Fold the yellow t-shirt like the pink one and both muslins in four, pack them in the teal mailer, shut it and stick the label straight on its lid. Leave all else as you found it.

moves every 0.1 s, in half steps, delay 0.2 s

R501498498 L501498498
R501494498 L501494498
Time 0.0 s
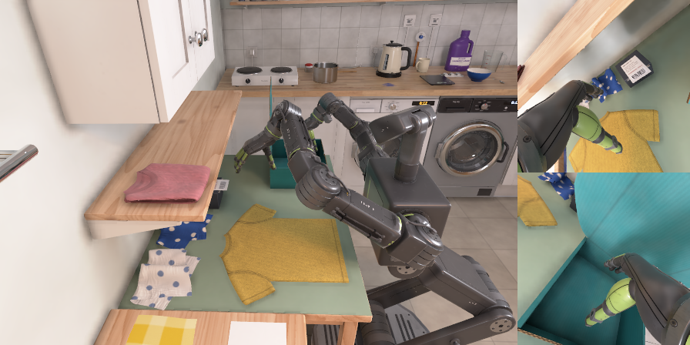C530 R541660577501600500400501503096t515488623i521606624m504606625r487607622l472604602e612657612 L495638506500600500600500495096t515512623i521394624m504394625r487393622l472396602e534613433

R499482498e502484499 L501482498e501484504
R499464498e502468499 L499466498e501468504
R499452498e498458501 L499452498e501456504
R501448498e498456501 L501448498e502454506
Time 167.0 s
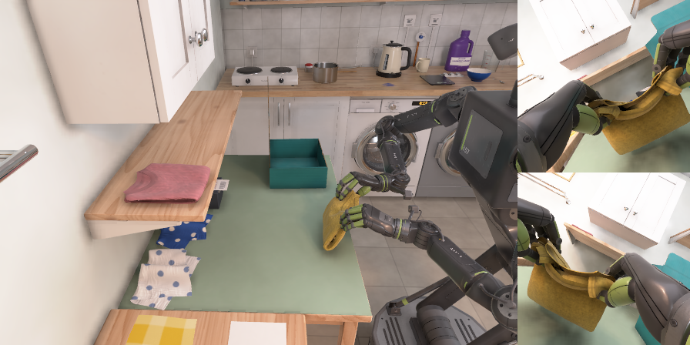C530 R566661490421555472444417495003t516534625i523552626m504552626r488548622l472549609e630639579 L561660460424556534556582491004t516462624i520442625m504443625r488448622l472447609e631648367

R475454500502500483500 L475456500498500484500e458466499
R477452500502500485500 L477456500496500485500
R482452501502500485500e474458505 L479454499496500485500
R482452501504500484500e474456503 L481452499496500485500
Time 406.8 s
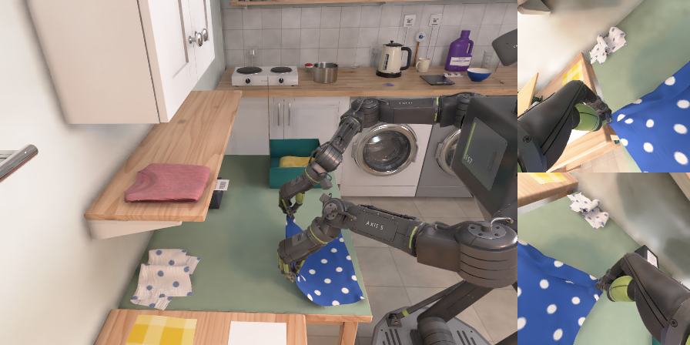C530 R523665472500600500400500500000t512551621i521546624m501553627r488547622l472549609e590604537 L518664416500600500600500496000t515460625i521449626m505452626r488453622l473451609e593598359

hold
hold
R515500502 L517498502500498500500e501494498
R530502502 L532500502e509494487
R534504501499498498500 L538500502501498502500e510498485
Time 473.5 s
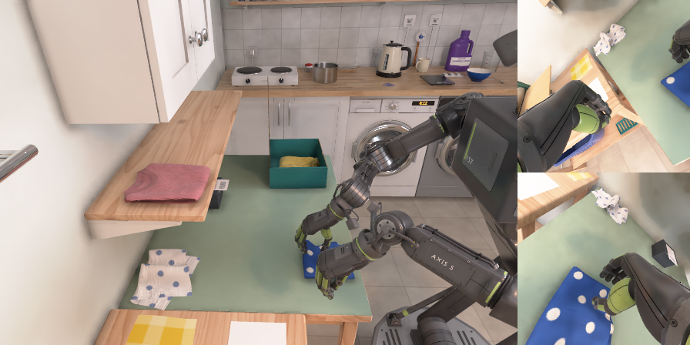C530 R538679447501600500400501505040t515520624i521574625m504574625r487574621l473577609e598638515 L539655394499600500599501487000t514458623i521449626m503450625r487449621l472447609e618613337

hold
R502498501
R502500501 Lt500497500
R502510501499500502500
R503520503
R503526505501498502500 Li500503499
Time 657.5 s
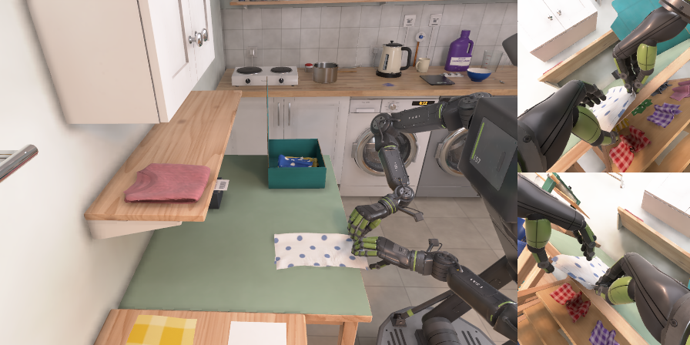C530 R578690473446579472430439463000t515539625i521550626m505548626r488547622l473549609e619629562 L578690452436570532562571468067t515494624i521413626m504412626r487412622l472410609e643656356

L499518504501496504500
L501516504501496504500
L501510502
L502502501
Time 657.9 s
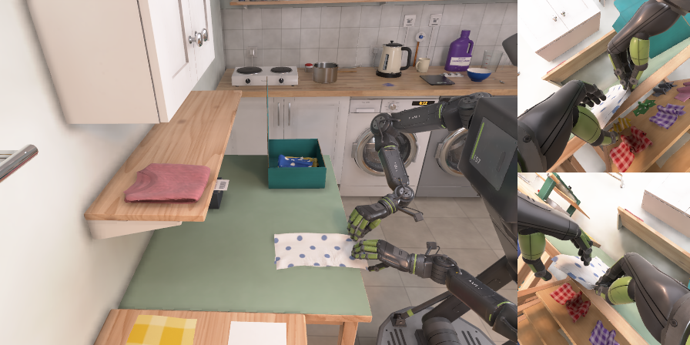C530 R578690473446579472430439463000t515539625i521550626m505548626r488547622l473549609e619629562 L577694453433567531561574471067t515494624i521413626m504412626r487412622l472410609e644659359

hold
hold
hold
hold
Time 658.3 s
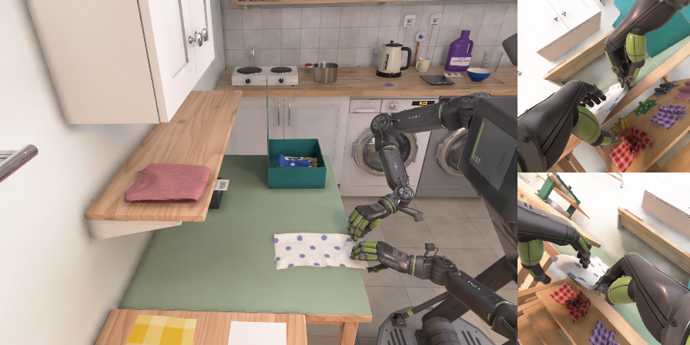C530 R578690473446579472430439463000t515539625i521550626m505548626r488547622l473549609e619629562 L577695453432567530561574472067t515494624i521413626m504412626r487412622l472410609e645660360

L501500498
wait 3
L492496502
L484496502502500499500
L482496503
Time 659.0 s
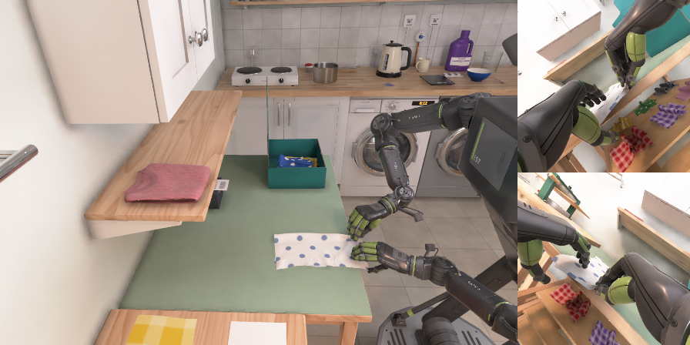C530 R578690473446579472430439463000t515539625i521550626m505548626r488547622l473549609e619629562 L577696453432567530561574472067t515494624i521413626m504412626r487412622l472410609e645660360

L484496502e484496502
L484494502
L482496501
L482496503
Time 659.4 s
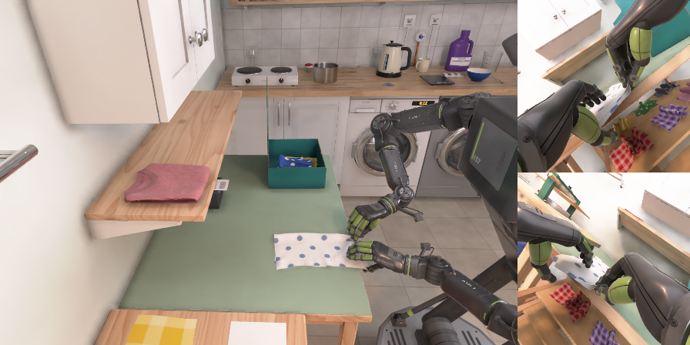C530 R578690473446579472430439463000t515539625i521550626m505548626r488547622l473549609e619629562 L573695454432567531561574472067t515494624i521413626m504412626r487412622l472410609e642660361

L484496502
L492496500
hold
L502498499
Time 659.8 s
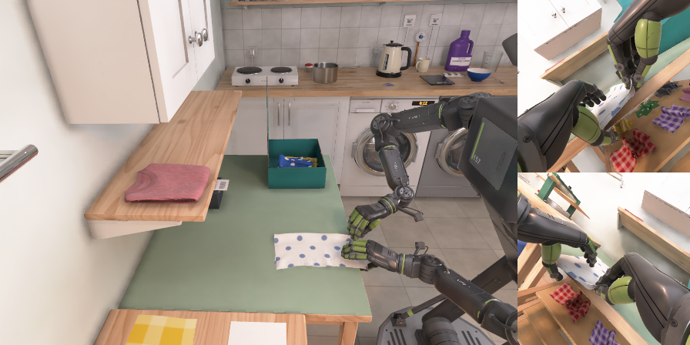C530 R578690473446579472430439463000t515539625i521550626m505548626r488547622l473549609e619629562 L569695454432567531561574473067t515494624i521413626m504412626r487412622l472410609e640660362

hold
Lt500495500i500504500m500505500r500505500l500504500
L504496499
Lt500495500i500504500m500505500r500505500l500504500
L505494497t500496500i500504500m500505500r500505500l500505500
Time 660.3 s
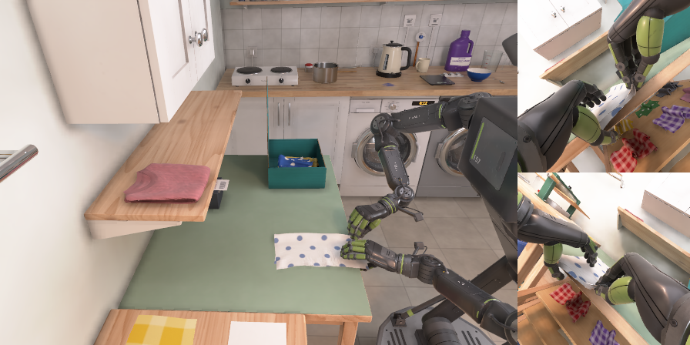C530 R578690473446579472430439463000t515539625i521550626m505549626r488547622l473549609e619629562 L569694454432567531561574473062t515492624i521415626m504415626r487414622l473413609e640660362

L505494497499500498500t500496500i500505500m500505500r500505500l500505500
L506494498t499501500i500505500m500505500r500505500l500505500
L504494499i500505500m500506500r500505500l500505500
L503494497i500505500m500506500r500505500l500505500
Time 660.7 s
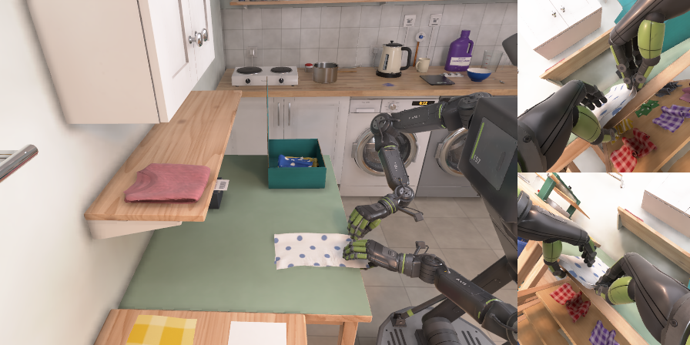C530 R578690473446579472430439463000t515539625i521550626m505549626r488547622l473549609e619629562 L570694454433568531562574472052t516488624i521420626m504421626r488421622l473419609e640659362

L505494497t500501500i500506500m500506500r500505500l500505500
L505494497i500506500m500506500r500505500l500505500
L505494497499500498500i500506500m500506500r500505500l500505500
L506494498i500506500m500506500r500505500l500505500
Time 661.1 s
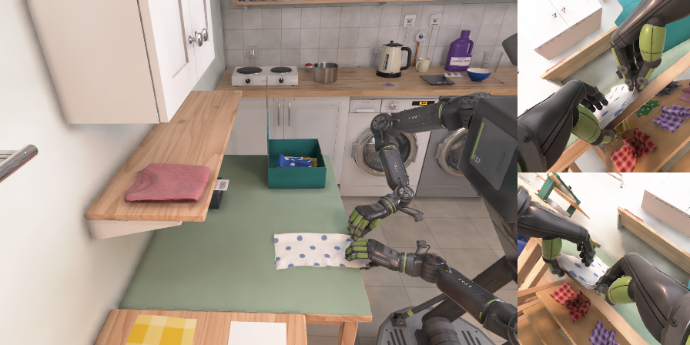C530 R578690473446579472430439463000t515539625i521550626m505549626r488547622l473549609e619629562 L570693453433568531562574472047t515490624i521427626m504429626r488427622l472426609e641659361

L504494499i500506500m500506500r500505500l500505500
L503494497i500506500m500506500r500505500l500505500
L505494497i500507500m500506500r500505500l500505500
L506494498i500507500m500506500r500505500l500505500
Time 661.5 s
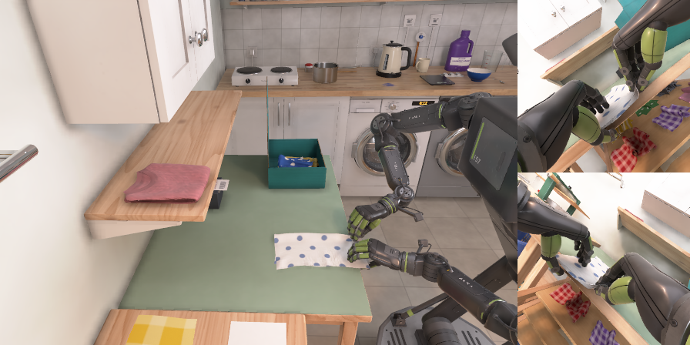C530 R578690473446579472430439463000t515539625i521550626m505549626r488547622l473549609e619629562 L571692453434568531562573472039t515490624i521435626m504437626r488434622l472432609e641659360

L506494498i500507500m500506500r500505500l500505500
L505494497499500498500i500507500m500506500r500505500l500505500
L503494497i500507499m500506499r500505500l500506500
L503494497i500507499m500506499r500505500l501506500
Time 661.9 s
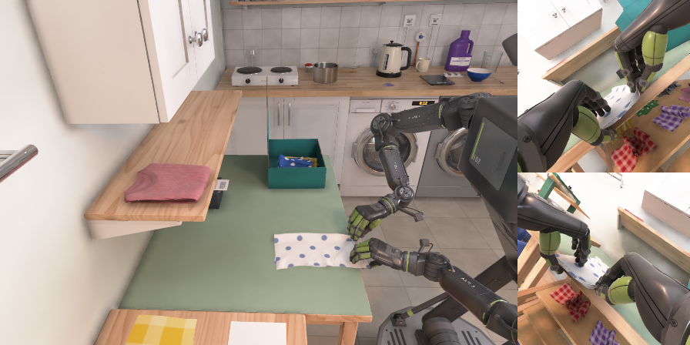C530 R578690473446579472430439463000t515539625i521550626m505549626r488547622l473549609e619629562 L572691453434568531562573472031t515490625i521443626m504444626r488440622l472439609e641658359

L505494497i500506499m500506500r500505500l501506500
L506494498t500492500i500502499m500501500r500507500l500507500
L504494499498500501500t501481498i499505498m500502498r500508500l500506500
L503494497t500488500i500501500m500502500r500505500
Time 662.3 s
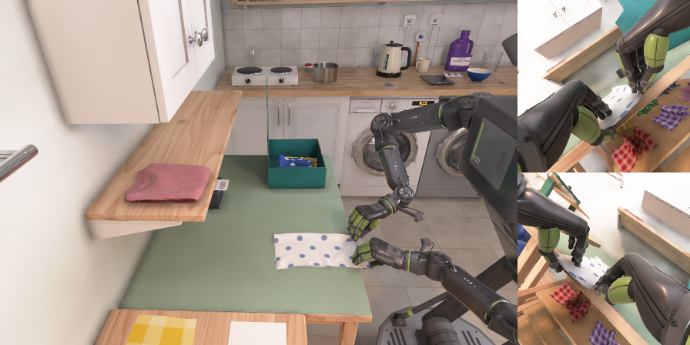C530 R578690473446579472430439463000t515539625i521550626m505549626r488547622l473549609e619629562 L573690452434569530563572472023t515490625i521452625m504452626r487446622l472446609e641658358

L505494497499500498500t500490500
Lt499494501r500501500
Lt500491500
Lt500492500
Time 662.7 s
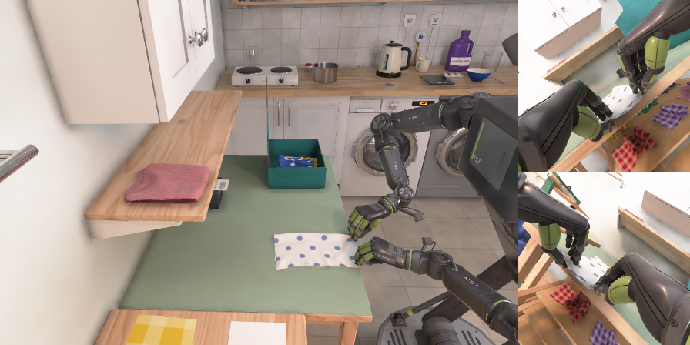C530 R578690473446579472430439463000t515539625i521550626m505549626r488547622l473549609e619629562 L573689451435570530564572471005t515474624i521453625m504453626r487453622l472451609e642657358

Lt500492500
Lt500492500
Lt500491499
Li499502499
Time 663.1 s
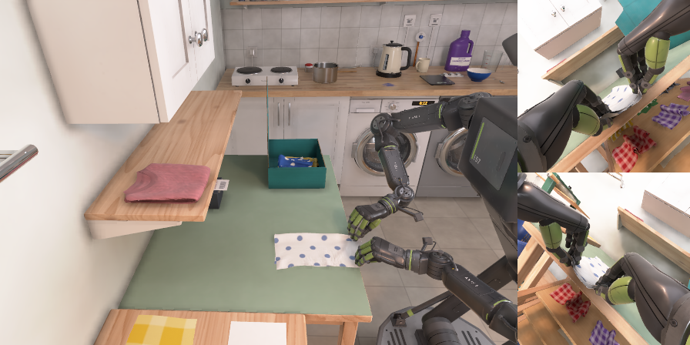C530 R578690473446579472430439463000t515539625i521550626m505549626r488547622l473549609e619629562 L573689451435570530564572471000t515467625i522452625m504452626r487453622l472451609e642657358

Lt502479492i498511495m501506496
Lt504466484i497518491m501511494
Lt505458477i497523488m501513492
hold
hold
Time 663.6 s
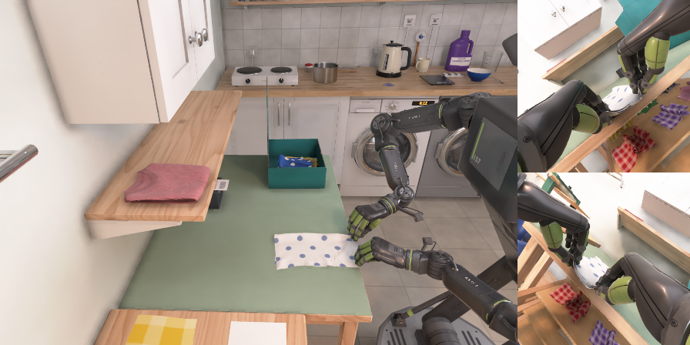C530 R578690473446579472430439463000t515539625i521550626m505549626r488547622l473549609e619629562 L573689452435570530564572471000t516464625i522451625m504452626r487453622l472451609e642657358

hold
R492478500 L489480499497506495500
R482460501498500501500 L479462498493510489500
R476452502 L474454495492514488500t505459478e454458475
R478454502 L474454497492514488500e450452474
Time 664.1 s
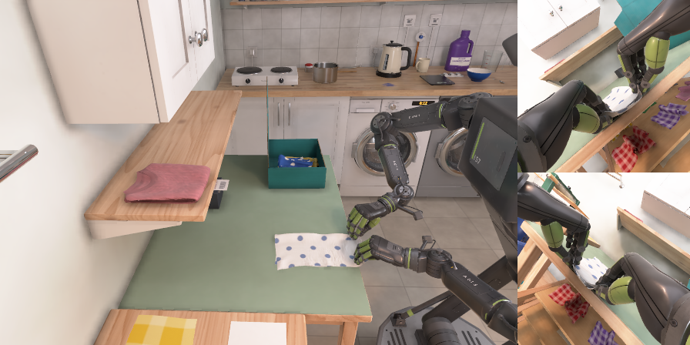C530 R577687473445579472430439463000t515539625i521550626m505549626r488547622l473549609e619628562 L572687451437572530565570468000t516464625i522451625m505454625r487453622l472451609e640656357

R478454502501500498500 L477454498493512489500e452454482
R478454502503500495500 L477454498495508489500
R475452500502500493500e483452505 L477452498495504489500
R475452500504500491500 L477454500493500489500
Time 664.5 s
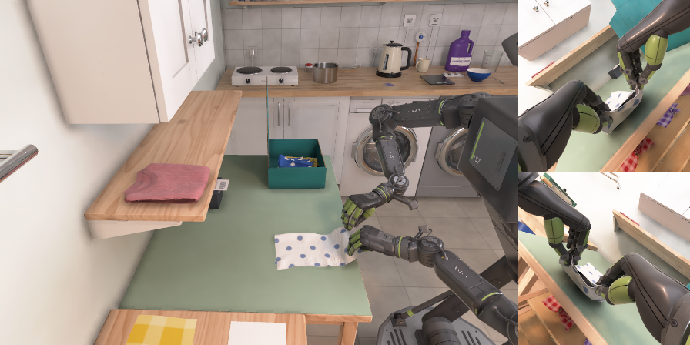C530 R571678473447580472429440463000t515539625i521550626m505549626r488547622l473549609e618622565 L567677451447579532567562459000t516464625i522451625m505455625r487453622l472451609e630647352

R477452500506502490500 L475454500493500489500
R477452500506500490500 L475452500493500489500
R477452500506500490500 L475454500493500489500
R478452502505500488500e486440495 L475454500493500489500
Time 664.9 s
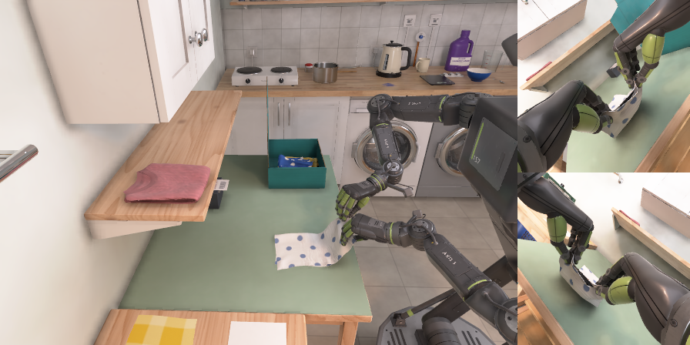C530 R566669473452584475425446461000t515539625i521550626m505549626r488547622l473549609e614612565 L561668451454584529571554455000t516464625i522451625m505455625r487453622l472451609e621639351

R477452500505500488500 L477454500493500489500
R477452500506500490500 L477454500493500489500
R479452499506500490500 L477454500493500489500e463454510
R482450501506500490500 L480452501494500491500e465450509
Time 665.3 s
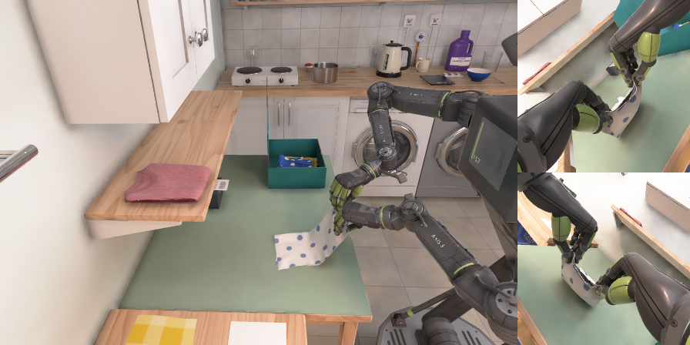C530 R561659473459589478421454459000t515540625i521550626m505549626r488547622l473549609e611599565 L556658452461589524575546452000t516464625i522451625m505455625r487453622l472451609e613630353

R485448500506500490500 L485450500494498491500e472456510
R491448498506500490500 L490448501494498491500e475460509
R494448500506500490500 L492448500495500491500
R494448500504500491500e504438484 L492448500495500491500
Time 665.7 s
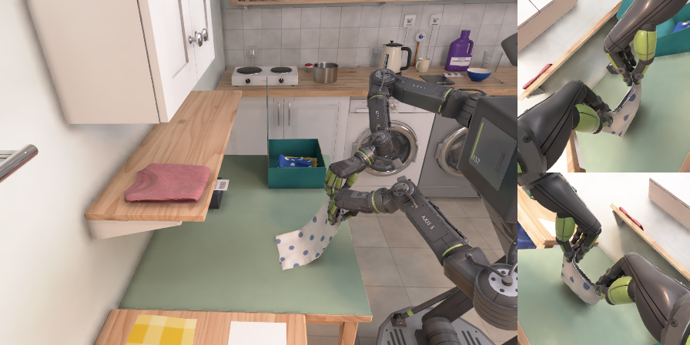C530 R557649474466592482418462457000t515540625i521551626m505549626r488547622l473549609e610587563 L552648452468593520578538451000t516464625i522451625m505455625r487453622l472451609e606620355

R494448500504500491500 L492448500494500491500
R494448500506500490500 L490448501494500491500
R493448498506498490500 L490450501495500491500
R493448498504498491500 L494448500495500491500
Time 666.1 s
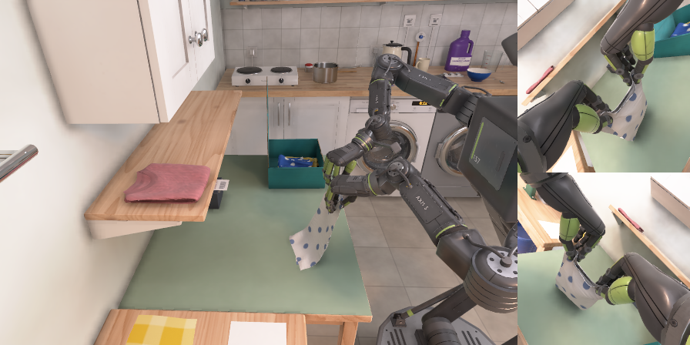C530 R555638474473595486415469456000t515540624i521551626m505549626r488547622l473549609e611574560 L550638452474595516581530449000t516464625i522451625m505455625r487453622l472451609e601612357

R499450498504500493500e518442481 L500448500494500493500
R508452498504500493500 L506452500494500493500
R522456498504500493500 L518458499496500493500
R532460497504500493500 L531460498497500495500e495468505
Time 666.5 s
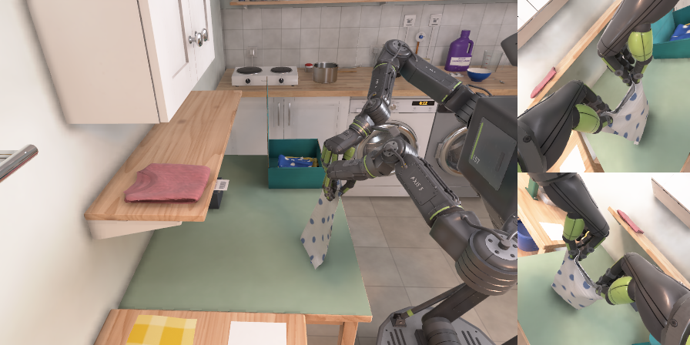C530 R554628474479597489414476455000t515540624i521551626m505549627r488547622l473549609e615561557 L549627452480597512582523448000t516464625i522451625m505455625r487453622l472451609e598604360

R537462498503500495500m500487492 L537462498497500495500e498466501
R539466498503500495500 L537464498497500495500e497472503
R541474497503500495500 L537472498497500495500
R543484499503500495500 L543484499
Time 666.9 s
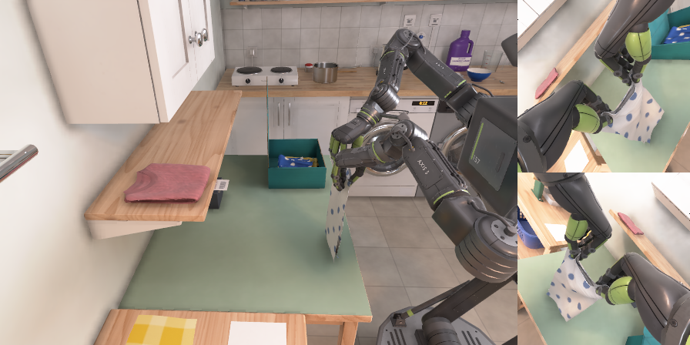C530 R560620473483598491413481455000t515540624i521551626m504549626r488547622l473549609e620553556 L556619452484598510583518448000t516464625i522451625m505455625r487453622l472451609e597597361

R545492498503500495500 L547492498499500496500
R551502497e513488503 L549500497
R553506496501500498500e513488501 L551504499498500499500
R551504497501500498500e511492503 L551504499497500497500
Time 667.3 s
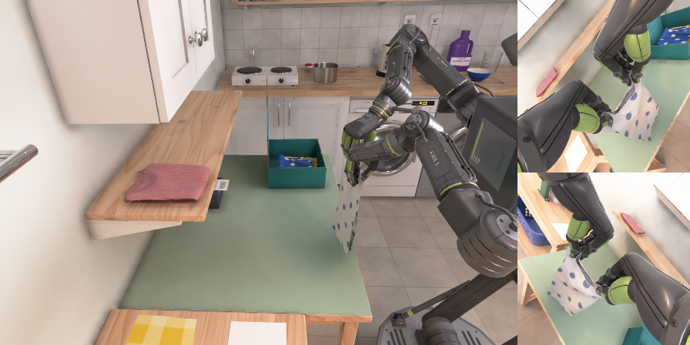C530 R570617473487599493412485455000t515541624i521551626m504548626r488547622l473549609e624549556 L565617451487599508584515448000t516464625i522451625m505455625r487453622l472451609e597594360

R549506497e509494502 L549506499
R545510498501500498500 L545510498
R531524498 L532524497
R516540498 L516540500
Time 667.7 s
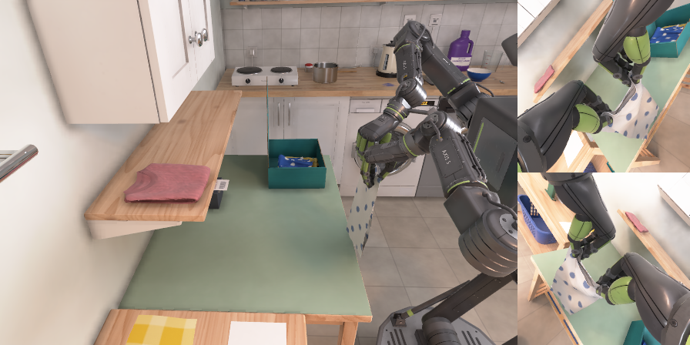C530 R580619473488599494412487455000t515541624i521551626m504548626r488547622l473549609e626547557 L576618451488599507584513448000t516464625i522451625m505455625r487453622l472451609e597594360

R508550500500500500500 L506548500
R504550501499500502500 L506548500501502502500
R506548500 L508546500
R508548500e470532496 L510548499501500502500
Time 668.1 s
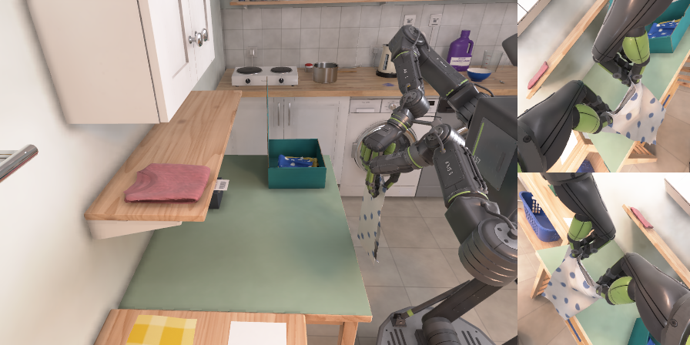C530 R583628473488599494412487455000t515541624i521551626m504548626r488547622l473549609e623551557 L579627451489599507584513447000t516464625i522451625m505455625r487453622l472451609e598598359

R510548499e471532493 L510546499
R508548500499500502500e472538495 L510546497
R506548500 L508548498501500502500
R506548500499500502500 L506548500e509528494
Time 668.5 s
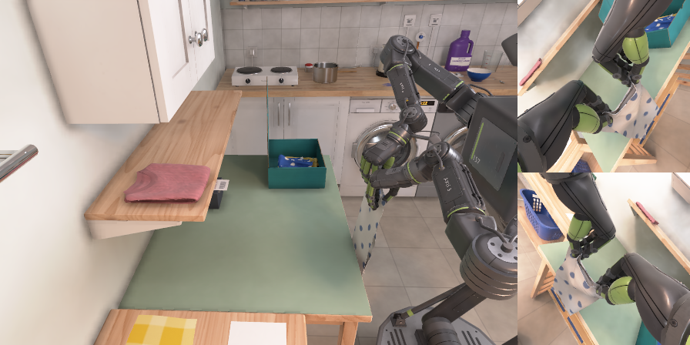C530 R585639472487599493412486454000t515541624i521551626m504548626r488547622l473549609e616558556 L580638451487599507584514447000t516464625i522451625m505455625r487453622l472451609e599605358

R505548503499500504500 L506548500503500503500e512528491
R503548503498500507500 L506548498503500505500
R502548501498500507500 L506548498504500507500
R504550501498502507500 L504548499505500509500
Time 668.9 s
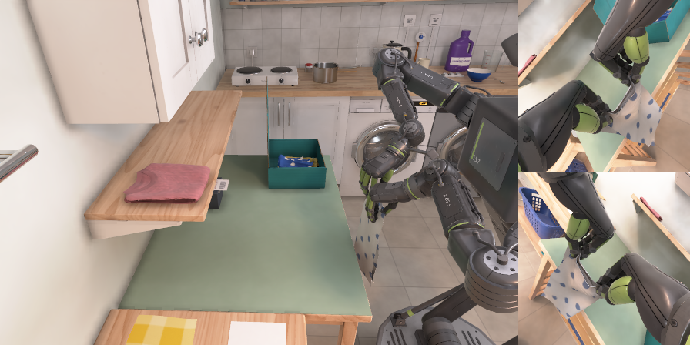C530 R585649472485598492413483454000t515540624i521551626m504548626r488547622l473549609e610568556 L581649451485599509583517448000t516464625i522451625m505455625r487453622l472451609e601611357

R502550501496502507500 L504548499506500507500
R502550501496500509500e492580510 L503548497506500507500
R503548503496500509500e499580513 L503548497504500507500
R503548503496500507500e504576514 L504548499504500507500
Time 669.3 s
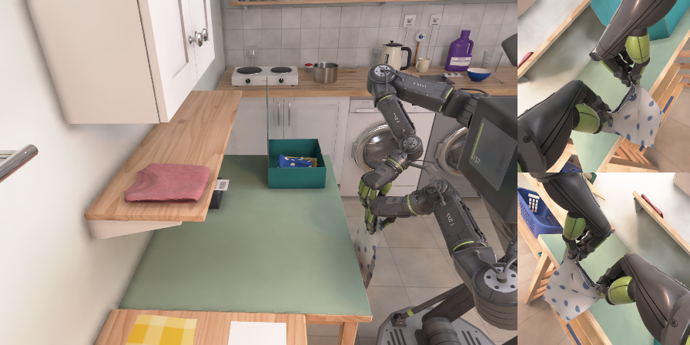C530 R586660472480597489414477455000t515540624i521551626m504548626r488547622l473549609e606581556 L581660451480597512582523448000t516464625i522451625m505455625r487453622l472451609e605620355

R503548503496500507500e510574514 L504546501505500509500e513516494
R503546503498500507500e511566509 L504546499504500507500e521526494
R501528504499500504500e507536504 L502528499
R502508501e502510499 L501508498501500502500
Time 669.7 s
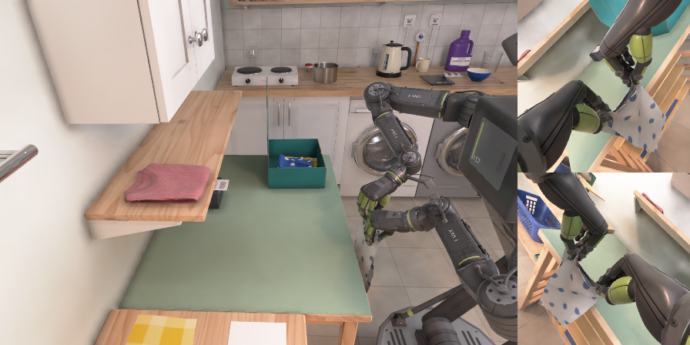C530 R586671472474596486415471456000t515540624i521551626m504548626r488547622l473549609e607598559 L581670451474595515581530449000t516464625i522451625m505455625r487453622l472451609e610626353

hold
R502498499
hold
hold
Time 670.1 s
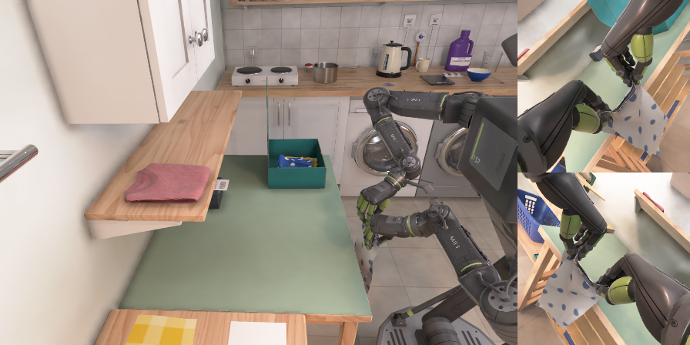C530 R586673472473595486416469456000t515540624i521551626m504548626r488547622l473549609e607603560 L581673451473595516580531449000t516464625i522451625m505455625r487453622l472451609e612630353

hold
R488500501 L490502501
R476504502499500502500 L475506500
R469508502 L469506502502500501500
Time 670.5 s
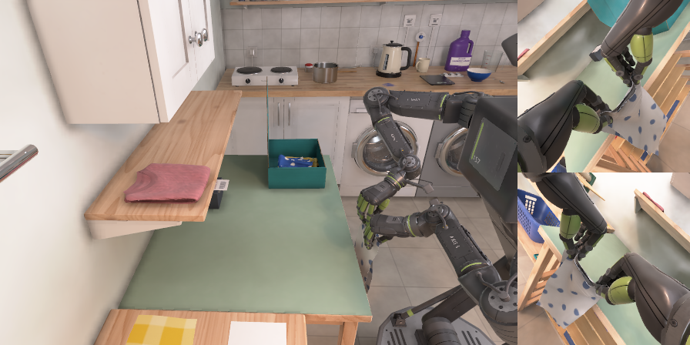C530 R586673472473595486416469456000t515540624i521551626m504548626r488547622l473549609e607603559 L581673451473595516580531449000t516464625i522451625m505455625r487453622l472451609e612629353

R469508502 L469506502
R469506502501500502500e496496493 L471506502
R471506502e495492495 L471506502
R471506500e495494495 L471504502
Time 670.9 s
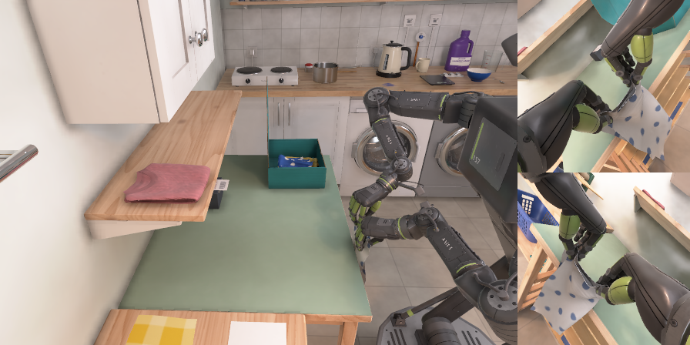C530 R579675473472595485416468456000t515540624i521551626m504548626r488547622l473549609e608603560 L574675451473595517580532450000t516464625i522451625m505455625r487453622l472451609e612629353

R471504500e497500497 L471504500
R469500502e497496497 L469500500
R469496502e497494495 L469498502
R469494502e497492495 L469496502
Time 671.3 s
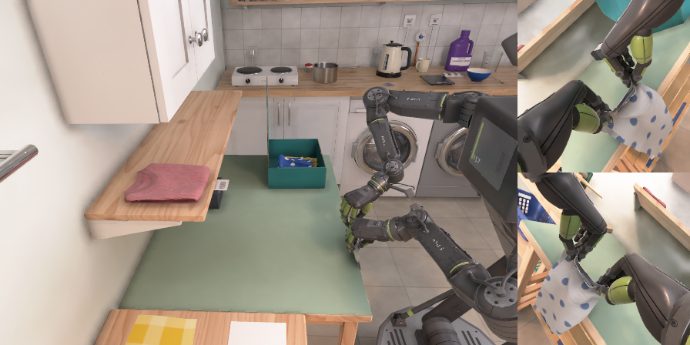C530 R572677473472595485416468456000t515540624i521551626m504548626r488547622l473549609e607602558 L567676451473595517580532450000t516464625i522451625m505455625r487453622l472451609e610628354

R469496502e494488493 L469496500
R469496502 L469496500
R469496502 L469498500
R469494502 L469496502500502500500
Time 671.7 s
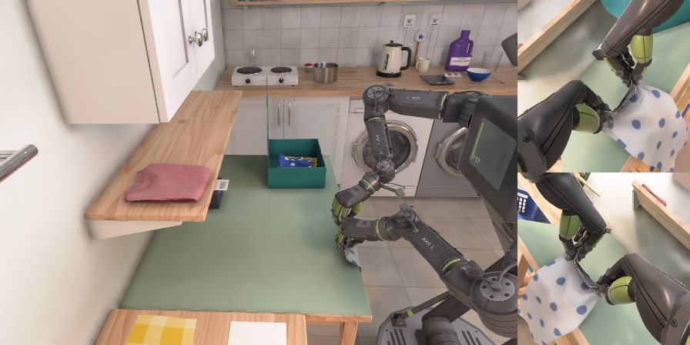C530 R565677473471595485416468456000t515540624i521551626m504548626r488547622l473549609e606600557 L560676452473595517580532450000t516464625i522451625m505455625r487453622l472451609e608627356

R469496502499502498500 L469496500
R469496502 L469496500499500498500
R469496502 L469496500e485486512
R469494502 L469496502e485486512
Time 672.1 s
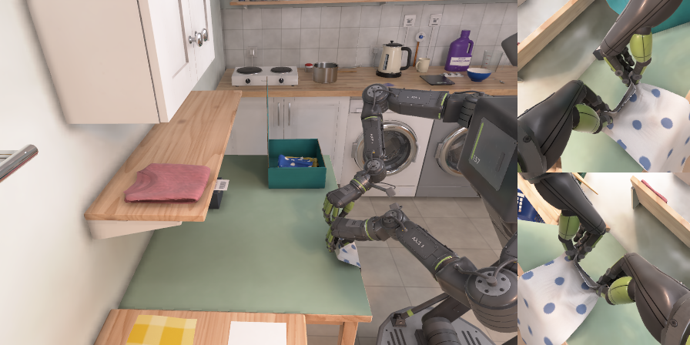C530 R557677473472595485416469457000t515540624i521551626m504548626r488547622l473549609e605599556 L553676452474595517580531449000t516464625i522451625m505455625r487453622l472451609e606625357

R469494502502500499500 L471496502e487488512
R471492502 L471492500498500499500
R471490502501500498500e490482486 L471488500
R469488502e491480484 L469488500498500499500
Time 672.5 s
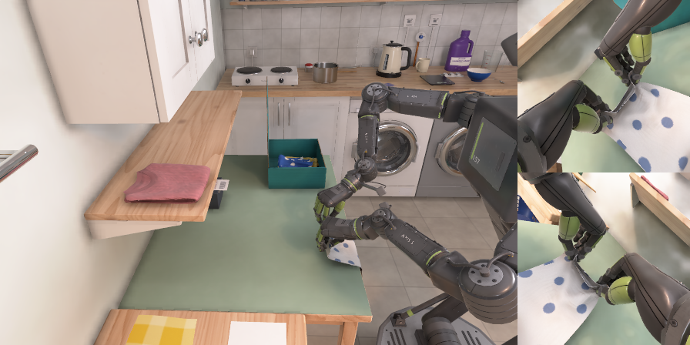C530 R550676473473595486415469456000t515540624i521551626m504548626r488547622l473549609e603597554 L546675452475595517581531449000t516464625i522451625m505455625r487453622l472451609e603622360

R469486500501500498500e492480486 L469488500
R471488502501500498500e492482486 L471490502499500498500
R471486502501500498500e491478484 L471488502499500496500
R469486502e491480482 L469486500
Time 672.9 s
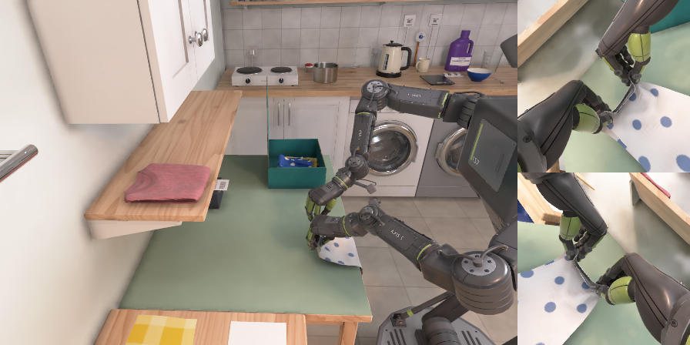C530 R543674474475596487415472456000t515540624i521551626m504548626r488547622l473549609e601593551 L539673453476596515581529449000t516464625i522451625m505455625r487453622l472451609e600619362

R471492502501500498500 L471492500498500499500
R471486502 L471488500498500499500
R471486502501500498500 L471486500
R471488502 L471486502
